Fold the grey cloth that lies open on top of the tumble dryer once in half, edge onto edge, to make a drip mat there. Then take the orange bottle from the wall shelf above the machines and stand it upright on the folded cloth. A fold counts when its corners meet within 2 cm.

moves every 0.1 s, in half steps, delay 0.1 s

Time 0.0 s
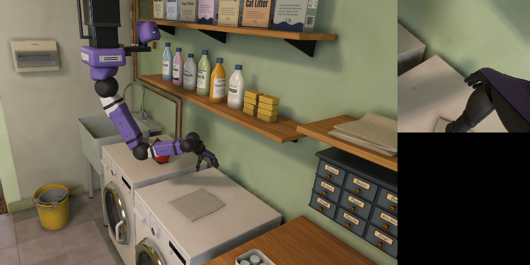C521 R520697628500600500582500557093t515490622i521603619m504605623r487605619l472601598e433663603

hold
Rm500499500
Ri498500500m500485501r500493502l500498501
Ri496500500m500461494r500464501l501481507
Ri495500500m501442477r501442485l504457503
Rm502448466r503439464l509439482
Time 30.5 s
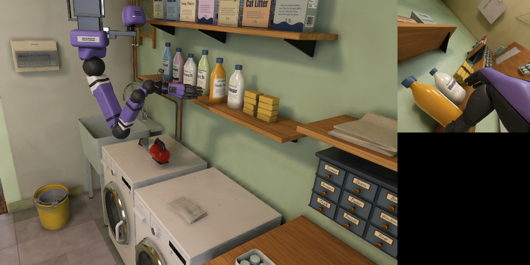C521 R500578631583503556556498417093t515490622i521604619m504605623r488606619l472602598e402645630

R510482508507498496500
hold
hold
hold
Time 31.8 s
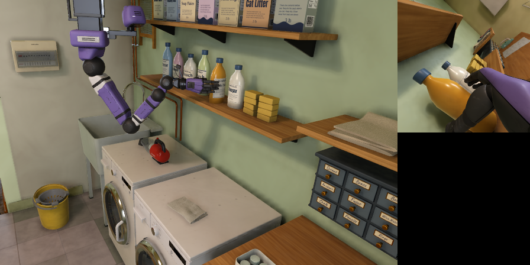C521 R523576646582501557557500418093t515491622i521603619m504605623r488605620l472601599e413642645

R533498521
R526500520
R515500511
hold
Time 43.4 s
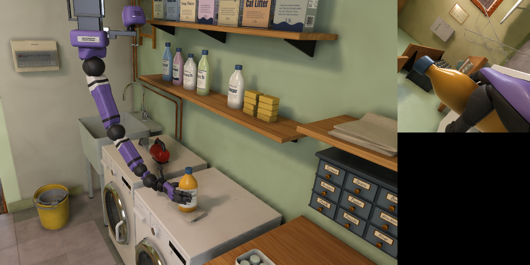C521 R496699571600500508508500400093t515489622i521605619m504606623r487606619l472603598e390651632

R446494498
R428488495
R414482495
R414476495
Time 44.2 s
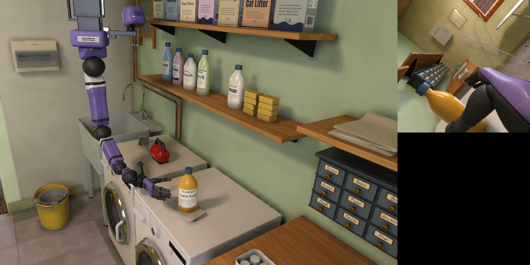C521 R471693569600500508508500400093t515489622i521605619m504606623r487606619l472603598e369657645

hold
hold
hold
hold
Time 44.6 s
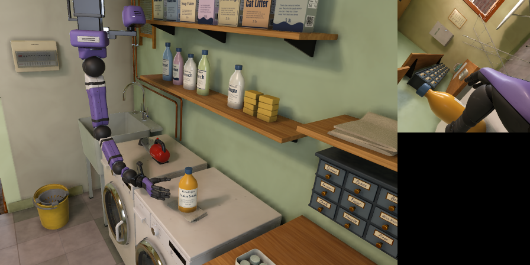C521 R471693569600500508508500400093t515489622i521605619m504606623r487606619l472603598e369657644

hold
hold
hold
hold
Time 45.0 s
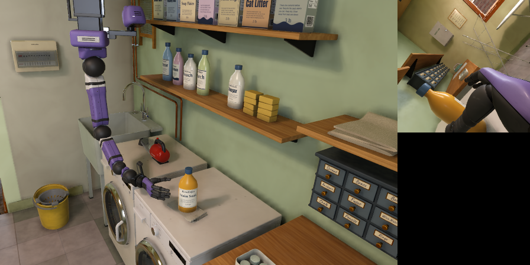C521 R471693569600500508508500400093t515489622i521605619m504606623r487606619l472603598e369657644

hold
hold
hold
hold
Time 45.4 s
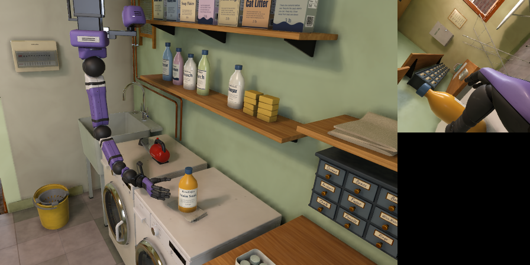C521 R471693569600500508508500400093t515489622i521605619m504606623r487606619l472603598e369657644

done
